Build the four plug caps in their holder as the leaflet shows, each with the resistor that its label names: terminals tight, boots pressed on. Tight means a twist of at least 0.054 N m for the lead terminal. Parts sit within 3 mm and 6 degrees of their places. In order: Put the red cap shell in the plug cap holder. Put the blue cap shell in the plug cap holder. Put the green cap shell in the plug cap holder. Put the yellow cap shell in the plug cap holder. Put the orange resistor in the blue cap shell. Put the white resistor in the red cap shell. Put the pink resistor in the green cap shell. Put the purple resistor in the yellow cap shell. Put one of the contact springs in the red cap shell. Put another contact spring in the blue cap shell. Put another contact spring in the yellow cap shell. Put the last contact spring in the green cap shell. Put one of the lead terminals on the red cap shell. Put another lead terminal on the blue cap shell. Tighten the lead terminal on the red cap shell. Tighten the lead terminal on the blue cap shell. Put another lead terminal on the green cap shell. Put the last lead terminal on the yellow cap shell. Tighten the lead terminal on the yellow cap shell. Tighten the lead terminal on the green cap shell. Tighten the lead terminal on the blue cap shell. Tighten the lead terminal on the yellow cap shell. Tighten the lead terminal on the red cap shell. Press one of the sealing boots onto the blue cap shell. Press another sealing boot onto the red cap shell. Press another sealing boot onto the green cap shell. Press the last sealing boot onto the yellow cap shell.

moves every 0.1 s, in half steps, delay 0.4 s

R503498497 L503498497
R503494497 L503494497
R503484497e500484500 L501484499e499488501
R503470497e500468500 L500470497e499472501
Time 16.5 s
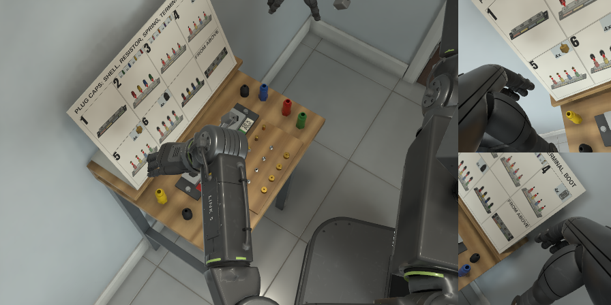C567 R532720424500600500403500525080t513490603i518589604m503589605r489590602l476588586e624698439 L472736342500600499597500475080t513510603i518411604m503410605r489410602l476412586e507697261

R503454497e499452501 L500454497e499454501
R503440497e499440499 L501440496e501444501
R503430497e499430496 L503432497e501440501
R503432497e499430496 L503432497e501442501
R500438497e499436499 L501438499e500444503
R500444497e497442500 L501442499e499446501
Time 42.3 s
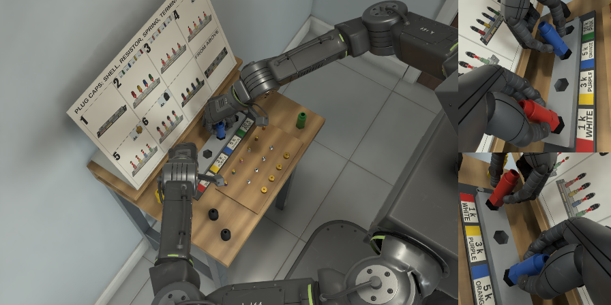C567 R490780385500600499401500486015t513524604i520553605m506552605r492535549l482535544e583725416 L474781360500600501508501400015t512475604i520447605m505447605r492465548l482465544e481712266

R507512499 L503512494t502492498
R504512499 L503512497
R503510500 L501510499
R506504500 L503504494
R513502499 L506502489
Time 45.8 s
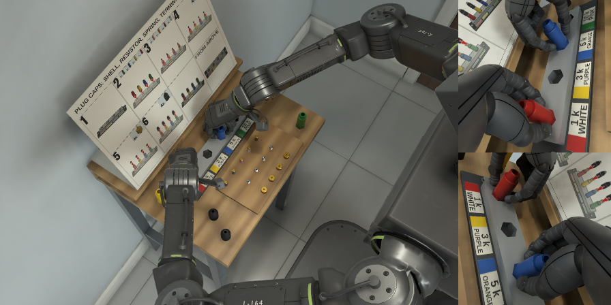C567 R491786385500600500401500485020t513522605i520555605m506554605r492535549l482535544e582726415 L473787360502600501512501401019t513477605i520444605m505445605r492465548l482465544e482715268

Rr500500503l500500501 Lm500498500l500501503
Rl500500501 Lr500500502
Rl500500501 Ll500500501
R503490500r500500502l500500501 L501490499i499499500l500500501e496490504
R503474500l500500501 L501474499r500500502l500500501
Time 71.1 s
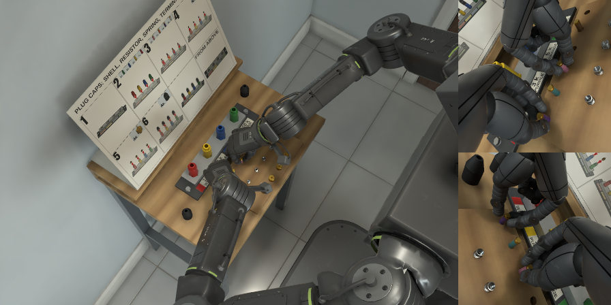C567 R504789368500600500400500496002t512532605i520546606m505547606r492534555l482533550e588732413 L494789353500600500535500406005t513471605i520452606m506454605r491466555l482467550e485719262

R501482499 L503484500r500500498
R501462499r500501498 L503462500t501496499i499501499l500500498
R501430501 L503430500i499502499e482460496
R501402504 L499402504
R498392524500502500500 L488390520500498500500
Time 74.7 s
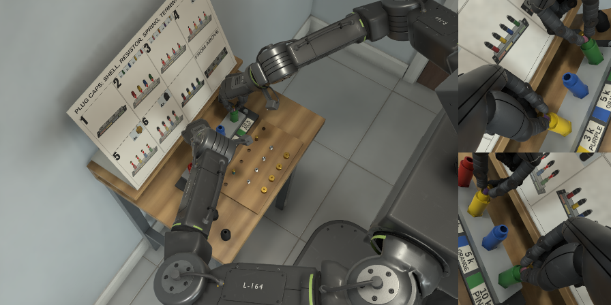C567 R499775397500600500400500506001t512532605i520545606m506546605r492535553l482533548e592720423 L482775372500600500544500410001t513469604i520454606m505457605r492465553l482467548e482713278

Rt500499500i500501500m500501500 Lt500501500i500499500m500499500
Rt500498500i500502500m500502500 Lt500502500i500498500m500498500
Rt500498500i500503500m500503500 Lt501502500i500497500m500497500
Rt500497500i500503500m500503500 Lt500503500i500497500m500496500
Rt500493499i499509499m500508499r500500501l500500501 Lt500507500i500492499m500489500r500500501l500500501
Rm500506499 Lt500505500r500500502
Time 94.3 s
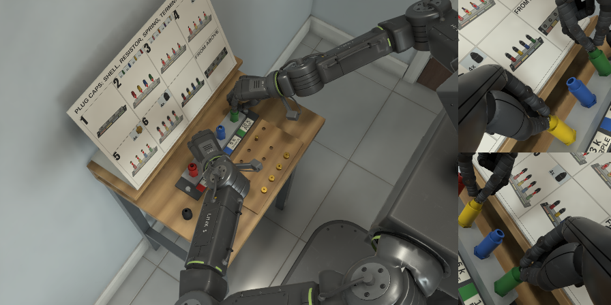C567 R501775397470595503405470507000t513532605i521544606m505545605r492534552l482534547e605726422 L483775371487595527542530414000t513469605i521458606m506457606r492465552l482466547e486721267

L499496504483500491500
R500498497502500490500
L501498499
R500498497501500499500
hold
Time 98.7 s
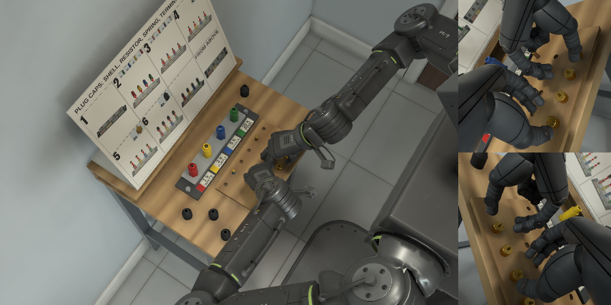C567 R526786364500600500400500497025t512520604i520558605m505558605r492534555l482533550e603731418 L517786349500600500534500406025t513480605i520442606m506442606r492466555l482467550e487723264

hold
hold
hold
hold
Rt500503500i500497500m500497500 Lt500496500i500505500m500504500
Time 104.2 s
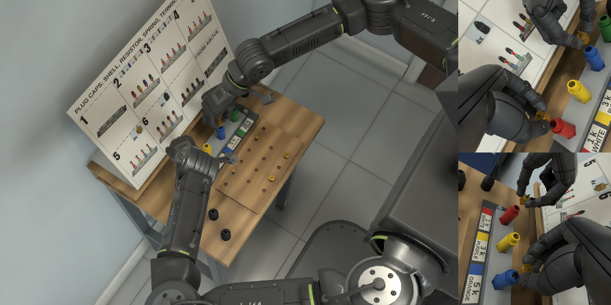C567 R491771385500600500412500453008t512527605i520549606m506548605r491535551l482534546e579713421 L474771360500600500544500410008t513472604i520452605m505451605r491466551l482466546e479707266

R503508500 L501508499
R503506500i500497499m500499500 L501506499
L501504499
hold
hold
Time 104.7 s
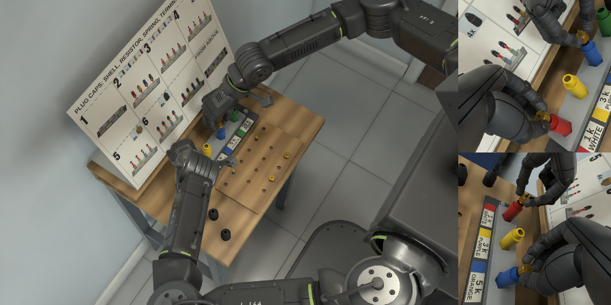C567 R490774385500600500412500453008t512527605i520549606m506548605r491535551l482534546e579714420 L474774360500600500544500410008t513472604i520452605m505451605r491466551l482466546e480709266

hold
R501500499500520500500 L503500500500528500500
R501500499500542500500 L504500499500556500500e487460507
R503500497500564500500 L503500497500582500500t500495499i499505499m500502499
R501500499500574500500 L499498499500592500500
R500500500501582501500 L494498500500600500500
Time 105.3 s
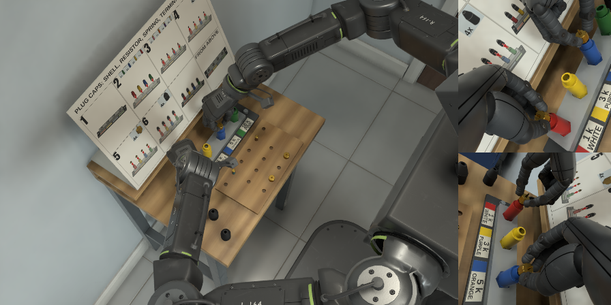C567 R490775385500600500411500454008t512527605i521549606m506548605r491535551l482534546e579715420 L474775360500600500543500410008t513472604i520452605m505451605r491466551l482466546e480708266

R501500501501588501500 L496498501503608500500
R500498500500594503500t503506499i499496499 L500498503504618499500
R501498499500600503500 L506498503503628497500
R501500496501604501500e455524454 L506498503503632497500
R500500494500592500500e427458479 L507496502501618496500
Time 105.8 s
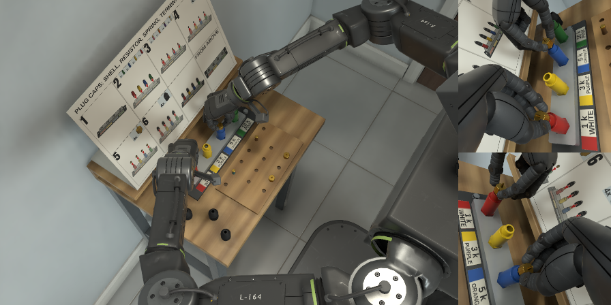C567 R491775385501600500400501499008t512528605i521549606m506548606r491535551l482534546e581721418 L474775359499600498484497401008t513473605i520452606m505452605r491466551l482466546e478702271

R501500496501576501500e405394500 L506498500501598496500e524498605
R501500501503564500500e400364500 L506498500500582497500e524482599
R504498507504556499500e410374488 L504498499500570500500e521462596
R506498509503540497500e437414481 L503496500499548501500
hold
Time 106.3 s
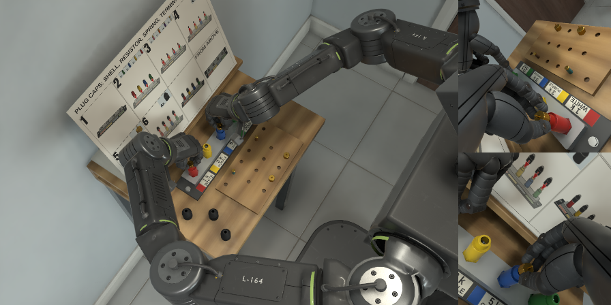C567 R490775384500600499422501563008t513528605i521549606m506548606r491535551l482534546e570719412 L474775360499600500414500450008t513473605i520452606m505451605r491466551l482466546e482708289

R503498503 L501498499
hold
hold
R501498499500498500500 L503498497499498501500t499494499i499504499
R501500499499484501500t501503499i499498499e500484506 L501498499500486503500t500497499i499502499m500501500
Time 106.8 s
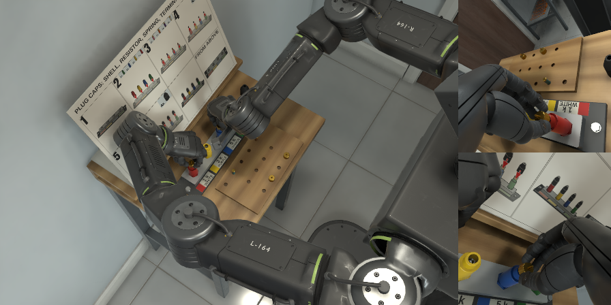C567 R491775385500600500445500583008t513528605i521549606m506548606r491535551l482534546e559703410 L474775360500600500401500486008t513473605i520452606m505451605r491466551l482466546e485703301

R503502497497466500500t500499500i500501500m500501500e507472516 L501500499500466503500t500501500i500500499m500499500e485490470
R503502497496432496500 L501500499499434504500i500499500
R501502499494402494500t500498500i500502500m500502500 L503500497497404506500t500502500i500498500m500498500
R501500501496382493500t500498500i500502500m500503500 L503500497496384507500t500502500i500497500m500497500e467462409
R503498500496374493500t500497500i500503500m500504500 L504498499497376506500t500503500i500497500m500496500
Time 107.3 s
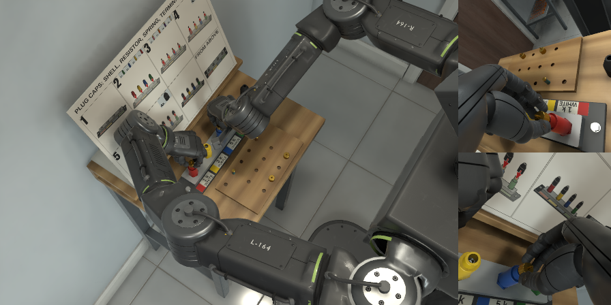C567 R491775385500600500439500579009t513527605i521550606m506548606r491535551l482534546e559700411 L474775360499600500402499479009t513474605i520452606m505451605r491466551l482466546e483702298

R503496500496376493500i500504500m500505500r500500502l500500501 L504496499496378504500t500501500i500495500r500500501l500500501e481432454
R503496500496382493500t500499500i499502500m500503500r500499503l500499502 L506496500497384503500r500500502
R499494501499402496500l501499502 L506496500497404500500r500501502l500501502
R494492503500426500500r500499502l501499502 L504496499499428499500t500499500r500501502l501501502
R494494503501446501500t500501500r500500502 L503498500499446499500r500500502l501501502
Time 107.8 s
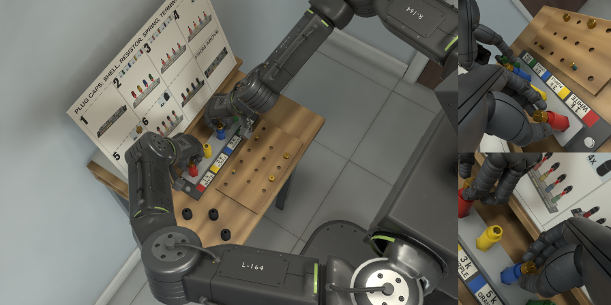C567 R491776384508600500401508511017t513524605i521553606m506553606r491535551l482534546e565692419 L474776360496600493446492416017t513477605i520448606m505447605r491466551l482466546e477693283

R499496499500456500500l500500502e507528504 L501498499497454500500i500501500e519440557
R501498499501458499500t500501499l500500501 L501498499496458501500r500500501l500500501e515462541
R504498499500458497500e521562510 L504496499497460500500r500500501e504490510
R503498497503444497500 L507500499496448499500e486538463
R503500497504418496500 L506500500496420499500e477586433
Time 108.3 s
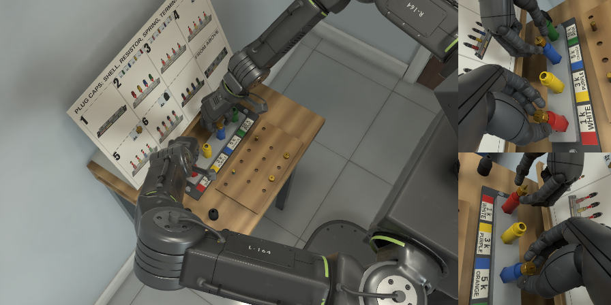C567 R490775385509599505410510458017t513524605i520554606m506554606r491534555l482533549e563686417 L474776360500600490497490401017t513476605i520445606m505446605r492466554l482468549e479676290

R501500496504392496500 L499498499494394500500
R503500494504376496500 L490496498494376500500
R504498496506370497500e441534437 L492496500494372497500
R507498496507370499500 L496498499496372496500
R504498496508388500500 L500498497496390496500
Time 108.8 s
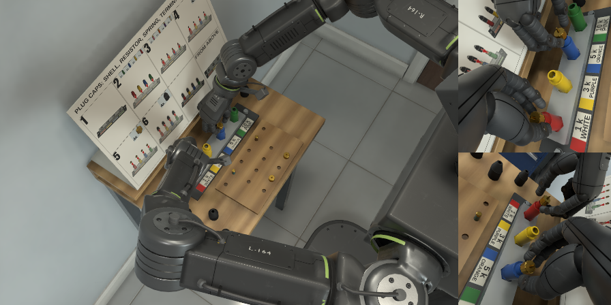C567 R491776385508599512440514421017t513525604i520554606m506554606r491534555l482533550e564698417 L475776360507599487542485410017t513476605i520446606m505446605r492466555l482468550e477683284

R504498496506428500500 L503498497497430497500
hold
hold
hold
hold
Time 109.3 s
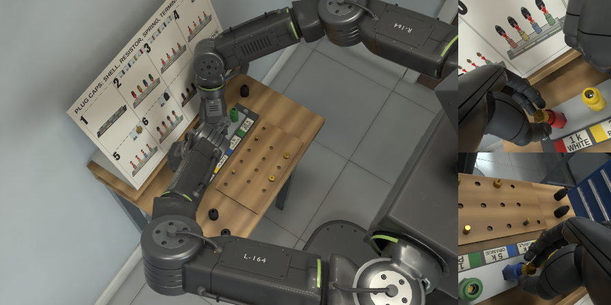C567 R491776385496598518518518403017t513525604i520554606m506554606r491534555l482533550e554703405 L474775360518598495594481470017t513476605i520446606m505446605r492466555l482468550e478691288

R501498501500504500500t500501500i500496499m500497499 L503500500500504500500t500496500i500503500m500502500
R500498500500508500500t500504500i500493499m500494499e497494497 L503500500500508500500t500494500i500506500m500505500
R501498499500512500500 L501500499500512500500t500494500i500506500
R503498500501516501500t500504500i500495500m500496500 L501500499500516500500t500494500i499507500m500505500
R503498500500526500500t500502500i500499500m499500500 L503500500500526500500t500496499i499503499m500501500
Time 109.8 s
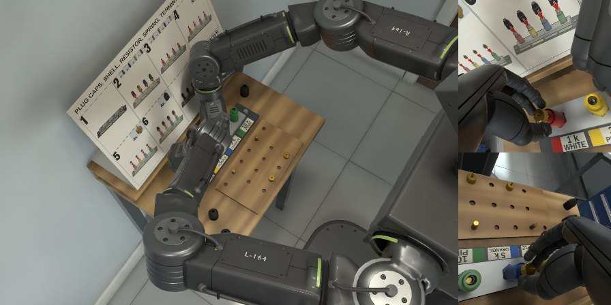C567 R491775385496598518522519404016t513525604i520553606m506554605r491534555l482533550e554703405 L474775360518598495595481474016t513475605i520447606m505446605r492466555l482468550e478691289

R503500500500542500500t500504498m500499499r500500498l500500499 L503500500500542500500t500493497i499503498m500501498r500500499l500499499
R500500500500576500500l500500498 L504500501500574500500r500500498l500499498
R500500500501610501500t501506499i499496499m500497499r500500497l501500498e538478547 L501498501500606500500m500501499r500500497e490478476
R499498501501630501500l501501498 L504498501500628500500t500495499i499504499m500502500l500500498
R501498501499638501500r500501498 L504496501503636500500
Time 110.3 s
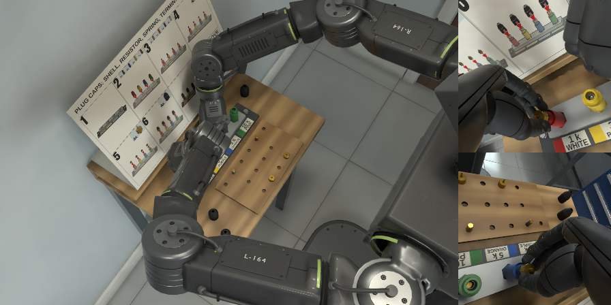C567 R491775385499598519507519402010t512526605i520549606m505550605r491534555l482533550e555701407 L474775360517598492589481459009t513472605i520451606m505450605r492466555l482467549e478691287

R501498501497634503500l500501499e511436523 L503496500503630500500
R501498501497626503500 L501498501504622501500r500499499e499522493
R503498500497622503500 L500498503503620500500
R504498499499624501500 L501498501503622500500
R503498500499632501500 L504496499503630497500
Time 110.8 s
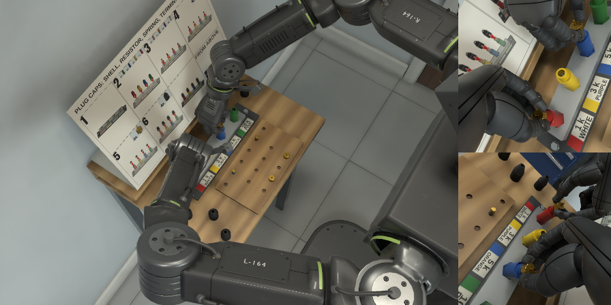C567 R490775385515598515429521433009t512527605i520548606m505549605r491535552l482534547e562693416 L474776360506598480527479406008t513471605i520450606m505450605r492466552l482467547e477686284

R501498501500638503500e517574509 L506498497503636497500e516556537
R501498504500644503500 L507498499501642499500
R504498510500650503500t503506498e493574484 L507498499501644499500e526524578
R506498509501636501500e469532466 L507498499501630499500
R504498501503592500500 L504498499501588499500
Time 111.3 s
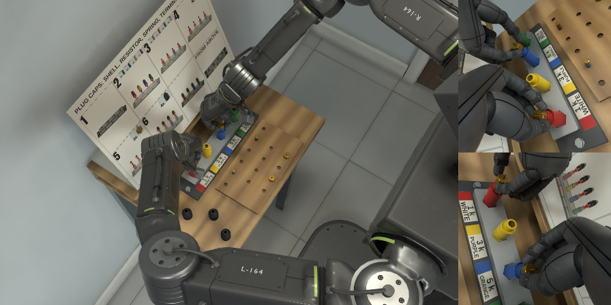C567 R491775384520598497403520515009t512527605i520548606m505550605r491535551l482534547e559685414 L473776360488598483443480420009t513471605i520450606m505450605r492466551l482467547e478697284

R503498497503548500500 L503498497500546500500
R503498497
hold
hold
R503498500500484500500t501505499 L503498500500484500500i499503499
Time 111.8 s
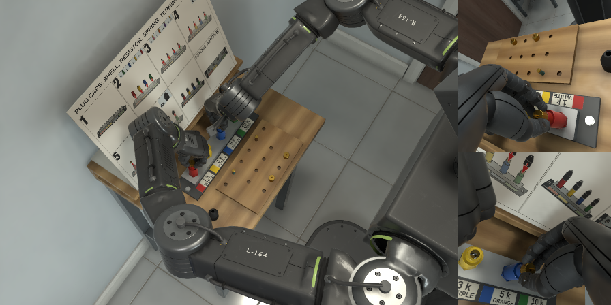C567 R491775385511598484444519581009t513527604i520548606m505550605r491535551l482534547e557694411 L474776360482598497403482484008t513471605i520451606m505450605r492466551l482467547e482701296

R501498499500464500500t500502500i500499500m500499500 L501498501501464501500t500498500i500501500m500501500
R501500499500424500500t500499500i500501500m500501500e520486520 L500498500501426501500t500501500i500499500m500499500e484490463
R500500497500388500500i500501500 L500498500499390501500
R501500496500362500500t500498500i500502500m500502500 L500498500500364500500t500502500i500498500m500498500
R503498497500354500500t500498500i500502500m500503500e522476523 L500498500501356499500t500502500i500497500m500498500e481460440
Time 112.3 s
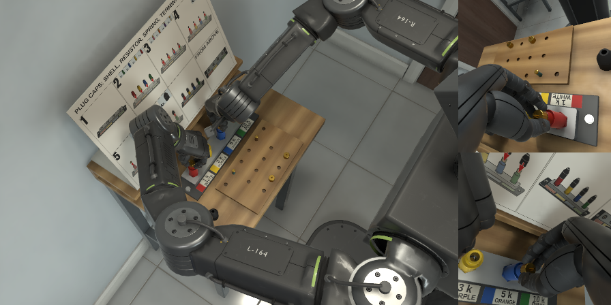C567 R491775385512598485440519577010t513527605i520549606m505550605r491535551l482534547e557694411 L474776360482598496404481479009t513472605i520450606m505450606r492466551l482467547e482701295

R503498497499356501500t500498500i500502500m500503500 L500498500503360500500t501503500i500496500m500496500
R501496499499364501500t500499500 L500498500503368500500t500503500m500498500
R499496499497372503500 L501498499503374497500r500500502l500500501e496444501
R499496499497376503500t500501500i500502500r500500501l500500501 L504498499503380497500t500500499r500501502l501501502e497488489
R500496497497376503500i500503500 L504498499503378497500r500501503e499526482
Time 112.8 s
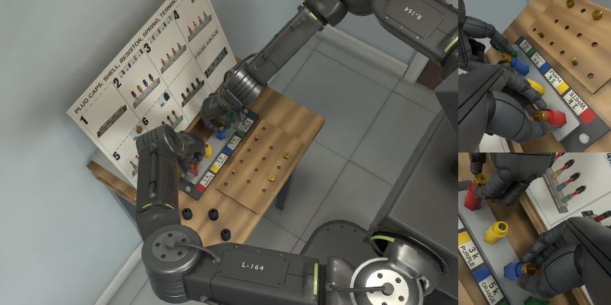C567 R491776385521598501402521499015t513524605i520552606m505553605r491535551l482534547e562690416 L474776360490598481458479412015t513475605i520447606m505446606r492465551l482467547e478694284

R504498496499366501500 L501498499501370501500r500500502l500500501
R504498496499356501500i500501500r500500501l500500501 L496496499503360503500i500501500l500500501
R506500494497350500500r500500501l500499502 L496496499501352504500r500500501
R507498496497360500500i500499499r500500502e443526430 L499498499500360503500e509524547
R504498496497402500500e454512444 L499498499500402503500l500500501
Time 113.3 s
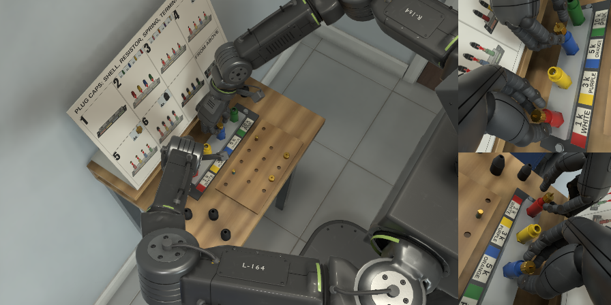C567 R491775385512598517442520421017t513525605i520555606m505554605r492535552l482534547e562697415 L474776360509598481543479412018t513476604i520445606m505445606r492466554l482468549e477691281

Rl501500501 L501498499i500500499
Rr500499501
hold
hold
Rt499501500 Lm501501499
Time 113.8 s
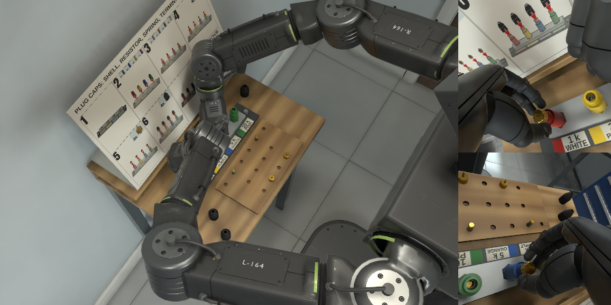C567 R490776385496598518520518404016t513525605i520554605m505554605r492535554l482533550e554703405 L474776360518598495594481472017t513476604i520446606m505445606r492466555l482468550e478695287

R503498500500502500500t499505500i500496500m500495500 L501500499500502500500t500496500i500504500m501506499
R504498499500506500500t500505500 L501500499500508500500m500505500
R504498499500512500500t500505500i500496500m500495500 L501500499500512500500t500496500i500504500m500504500
R504498499500518500500t500501500i499500500m500499500 L503498500500516500500t500501500i500504500m499500500
R503498500500528500500t501506498i499499499m500498499r500500499l500500499 L503498500500526500500t500499500i499500500m500501500
R503500500500542500500r500500498l500500498 L503498500500542500500t500495499i499501500m500502499r500500499l501499499
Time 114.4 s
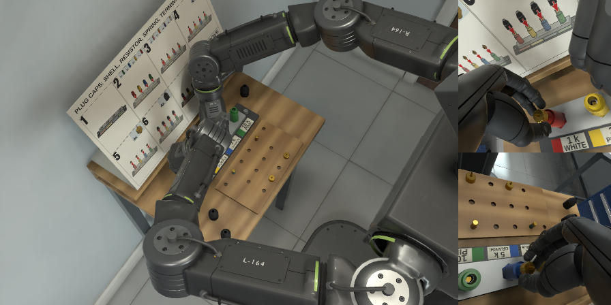C567 R490775385496598518521519404011t512528605i520552605m505551605r492534555l482533550e554703405 L474776360518598495594481473012t513473604i520449605m506449605r492466555l482468550e478695287

R501500501501576501500t501507498i500497499m500497498r500500497e529490536 L503500500500574500500r500500498l501499498e493482479
R500498500501608501500t500506499i500496500l500500498 L504500501500606500500i500502499m500503499
R500498503500632500500m500497499r500501498 L506498500501630499500r500500498l500500498
R501498501499642501500l500501498e532452541 L506498500501640499500r500500498l500500498e494472489
R501498501497640503500 L503498500503636500500m500501500
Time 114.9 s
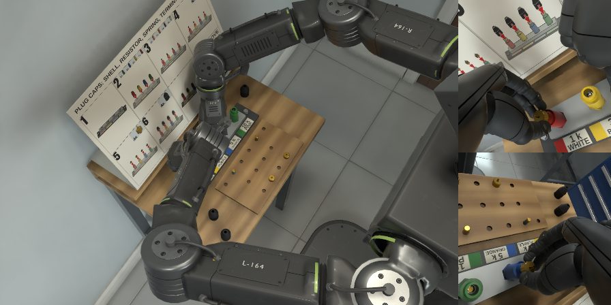C567 R491776385501598519496519402009t512529605i520552605m505550605r492534553l482533548e557702409 L474776360516598490584481450010t513473604i520449606m505450605r492466554l482467549e478694284

R501498501497634503500 L500498503504630501500
R503500500497630503500e492450500 L500496503506626500500
R501498499499628501500t503506498i499498499 L501498501504626499500r500499499
R503498500499632501500 L504498499501630499500
R501498501500638503500 L507498499501636499500e518548547
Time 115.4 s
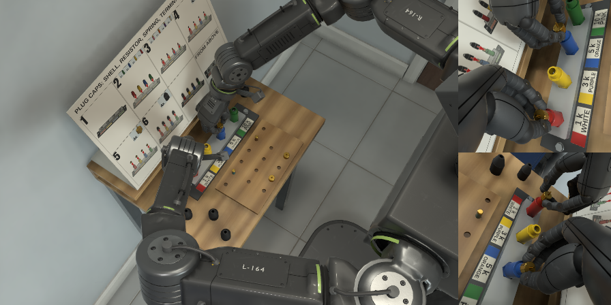C567 R491775385517598511416520449009t511529605i520550606m506550605r492535551l482534546e563692417 L474776360501598479508479402009t514473605i520450605m505452605r492466552l482467547e477690282

R503498503501644504500 L507498499501640499500
R503498503503646503500 L507498499501644499500
R504498501501626501500e467526463 L506498497501622499500e524516577
R503498500501582501500 L506498497501580499500
hold
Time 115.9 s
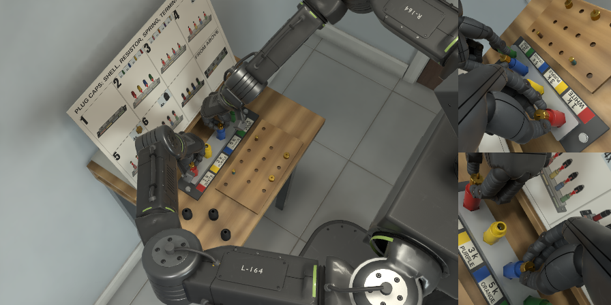C567 R491775385518598492410520540009t513529605i520551605m506550605r492535551l482534546e561690415 L474776360485598487425480437009t514473605i520450605m505451605r492466551l482467547e479699287

Lt498496499
hold
L501498499
Rt501504499 L501498499499498501500
R503498497500486500500t500502500i500499500m500499500 L501498499499486501500t500499500i500501500m500501500
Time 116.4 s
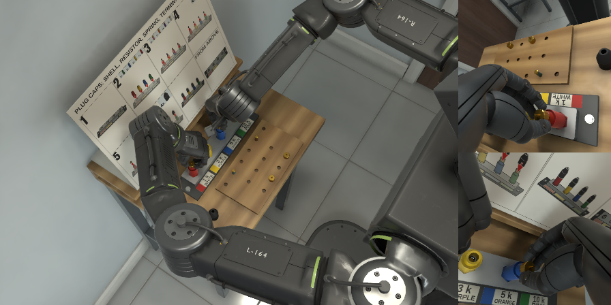C567 R491775385510598484446519582009t513529605i520551605m506550605r492535551l482534546e556694411 L474776360482598498403482486009t513472605i520450605m505451605r492466551l482467546e482701296

R501498499500468500500t500499500i500501500m500501500 L501498499499468501500t500501500i500499500m500499500
R500500497500428500500t500499500 L500498500500430500500t500501500
R500500497500390500500t500498500i500502500m500502500e527482527 L501498501501392501500t500502500i500498500m500498500e480490442
R501498496500364500500t500498500i500503500m500503500 L500498500500366500500t500502500i500497500m500497500
R503498497500352500500t500498500i500503500m500503500 L500498500500356500500m500498500e480462439
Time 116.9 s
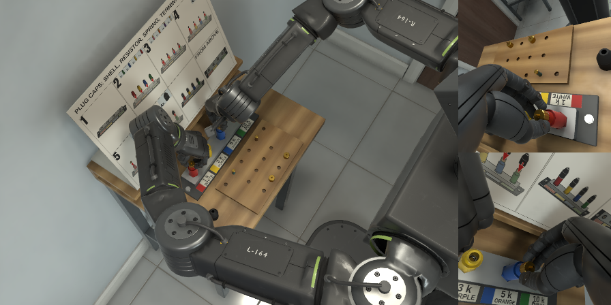C567 R491775385511598485440519578010t513528605i520552606m506550606r492535551l482534546e557693411 L474776360481598496404481480010t513473605i520449605m505451605r492466551l482467546e482701295

R503496497500356500500t500498500i500501500r500500502l500500501 L500496500503358500500i500499500m500497500r500500502l500500501
R500496500499362501500 L501496501504366499500
R499496499497370503500i500499500l500500501 L503498500504372499500r500501502l500500501e493456487
R499496499497372503500r500500502l500500501 L503498500503376497500r500500502l500500501e497492486
R501498496497370503500l500500501 L501498499501374499500l500500501
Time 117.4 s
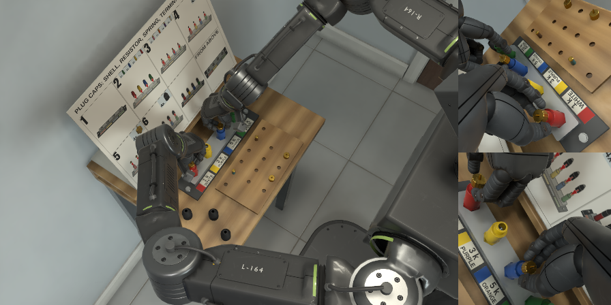C567 R491776385521598500402521501017t512525605i520555606m506554605r492535552l482534546e562689416 L473776360490598481456479413016t512475605i520446605m505447605r492466551l482467547e478696283

R504498496497362503500l500500501 L500498500501366501500r500500502l500500501
R506498494497354500500r500499501l500500501 L499498499501356501500l500500501
R506498497497350500500e446540436 L499498499503350503500l500500501e509532533
R504498496497358500500 L497496497501360504500e512522550
R504498496497400500500l501499502 L500498497500402503500
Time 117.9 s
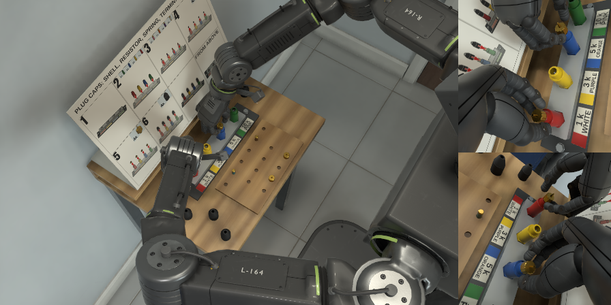C567 R491775385512598517443521421017t512524605i520554606m506554605r492535554l482534548e562698415 L474776360509598481544479413017t513476605i520446605m505446605r492466554l482467548e477693280

hold
Rl500499501 Ll501501501
hold
hold
R503498500501500501500t500502500i500499500m500499500l501500500 L501498499t500498500m500501500
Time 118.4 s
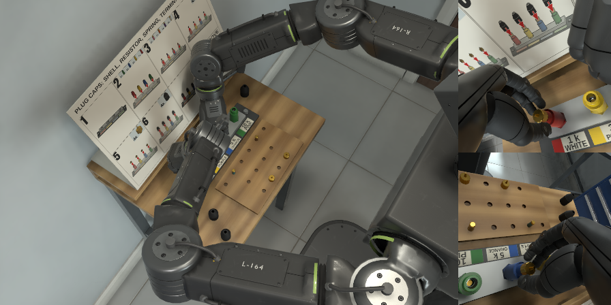C567 R491776385496598518522518404017t512524605i520554606m506554605r492534555l482533550e554703405 L474776360519598496595481474017t513476605i520446605m505446605r492466555l482467549e478697286

R503498500501504501500t500507500i500494500m500494500 L501498499500504500500t500494500i499504500m500505500
R503498500501508501500 L501498499500508500500m500505500
R503498500500512500500t500507500i500494500m500494500 L503498500500512500500t500494500i500505500m500505500
R501498499500516500500t500505498i499498499m500498499 L503498500500516500500t500497499i500501500m500501499
R501500499500526500500t501508497i499497499m499497498r500500499l500500499 L501498501500526500500t501494498m500502499r500500499l500499499
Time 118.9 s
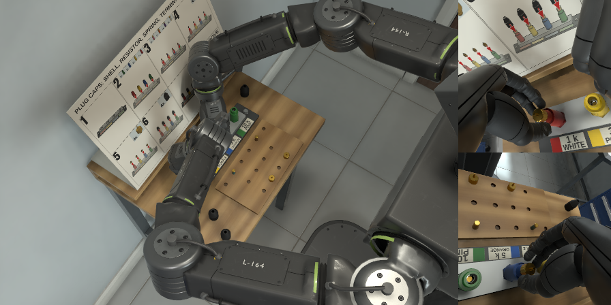C567 R491775385495598518524519405013t512526605i520553606m506553606r492534555l482533550e554703404 L474776360519598495595481475014t513474605i520447605m505447605r492466555l483468550e479697287

R500500500500542500500r500500498l500500498 L501498501500540500500i499501499r500500498l500500498
R500498500500576500500r500500497e529490536 L501498501500574500500t500493498i499504499m500504499r500500497l500500498e495484477
R501498501501610501500l500500498 L503498500500608500500l500500498
R500498503501634501500 L506498500501632501500e492468477
R501498501499644501500e535452544 L506498500503640500500r499499498l500499499
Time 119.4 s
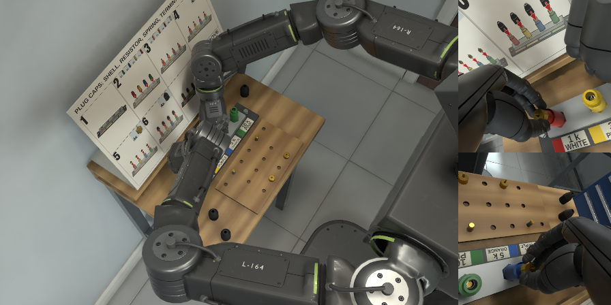C567 R491776385499598519509519402009t512529605i520550606m505550606r492534554l482533549e555703407 L474776360518598492590481461009t513471605i520448606m505449606r492466555l482467549e478696285

R500498500497642503500r500501499l500501499 L504498501503638500500
R501498501497636503500 L501498501503632500500
R503498500497630503500e492450500 L501498501503626500500
R503498500497628503500 L503498500503626500500
R503498500499632501500 L506498500503630497500
